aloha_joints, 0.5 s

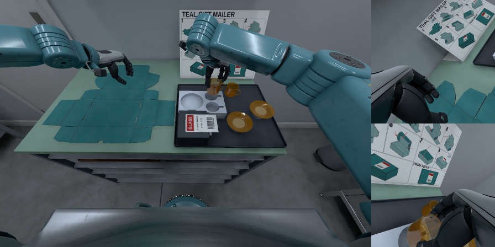R joints 96 14 -82 81 50 -114 112, 592 -118 118, 0 0 -100, 58 -81 0, 48, tips 15 16 124, 21 79 125, 4 79 125. L joints -47 127 47 107 65 -30 53, 598 239 138, 19 -7 -98, -92 33 -21, 30, tips 15 -24 124, 21 -69 126, 4 -69 126. Torso joints 248. Base. Head 0 56. Camera 164 0 449, 56 0 -83, 0 -100 0
[-0.819, 2.223, 0.819, 1.875, 1.128, -0.518, 0.926, 0.32, 0.015, -0.024, 0.124, 0.021, -0.069, 0.126, 0.004, -0.069, 0.126, 1.667, 0.243, -1.426, 1.421, 0.873, -1.982, 1.954, 0.50, 0.015, 0.016, 0.124, 0.021, 0.079, 0.125, 0.004, 0.079, 0.125, 0.248, 0.000, 0.000, 0.000, 0.001, 0.980]

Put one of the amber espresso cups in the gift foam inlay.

[-0.821, 2.223, 0.819, 1.875, 1.127, -0.516, 0.927, 0.31, 0.015, -0.025, 0.125, 0.021, -0.069, 0.126, 0.004, -0.069, 0.126, 1.672, 0.233, -1.491, 1.407, 0.910, -1.936, 2.009, 0.35, 0.016, 0.028, 0.123, 0.021, 0.069, 0.124, 0.004, 0.074, 0.124, 0.248, 0.000, 0.000, 0.000, 0.004, 0.978]
